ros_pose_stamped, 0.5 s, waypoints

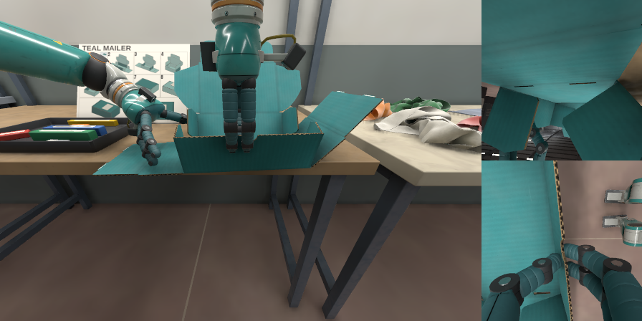R 438 2 866, 2 -1 -100, -100 -3 -2, 0, tips 0 -7 145, 12 7 146, -12 8 146. L 542 126 828, -18 -78 -59, 97 -24 1, 126, tips 0 99 128, 12 -96 132, -12 -98 132. Base. Head 0 28. Camera 191 0 962, 88 0 -47, 0 -100 0
right_pose: {position: {x: 0.4380, y: 0.0019, z: 0.8658}, orientation: {x: -0.718, y: 0.696, z: -0.012, w: 0.005}}
right_gripper: {position: 0.0000}
right_thumb: {thumb_x: 0.0000, thumb_y: -0.0069, thumb_z: 0.1446}
right_index: {index_x: 0.0115, index_y: 0.0073, index_z: 0.1464}
right_middle: {middle_x: -0.0115, middle_y: 0.0084, middle_z: 0.1463}
left_pose: {position: {x: 0.5416, y: 0.1262, z: 0.8276}, orientation: {x: 0.704, y: 0.548, z: -0.351, w: 0.283}}
left_gripper: {position: 0.1261}
left_thumb: {thumb_x: 0.0000, thumb_y: 0.0992, thumb_z: 0.1283}
left_index: {index_x: 0.0115, index_y: -0.0962, index_z: 0.1324}
left_middle: {middle_x: -0.0115, middle_y: -0.0978, middle_z: 0.1317}
base: {forward: 0.0000, left: 0.0000, turn_left: 0.000}
head: {pan: 0.000, tilt: 0.490}

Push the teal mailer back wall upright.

right_pose: {position: {x: 0.4371, y: 0.0022, z: 0.8662}, orientation: {x: -0.717, y: 0.697, z: -0.012, w: 0.005}}
right_thumb: {thumb_x: 0.0000, thumb_y: 0.0070, thumb_z: 0.1373}
right_index: {index_x: 0.0115, index_y: -0.0033, index_z: 0.1413}
right_middle: {middle_x: -0.0115, middle_y: -0.0029, middle_z: 0.1414}
left_pose: {position: {x: 0.5042, y: 0.0992, z: 0.8329}, orientation: {x: 0.648, y: 0.611, z: -0.302, w: 0.340}}
left_gripper: {position: 0.1258}
left_thumb: {thumb_x: 0.0000, thumb_y: 0.0975, thumb_z: 0.1292}
left_index: {index_x: 0.0115, index_y: -0.0969, index_z: 0.1322}
left_middle: {middle_x: -0.0115, middle_y: -0.0982, middle_z: 0.1315}
base: {forward: 0.0000, left: 0.0001, turn_left: 0.000}
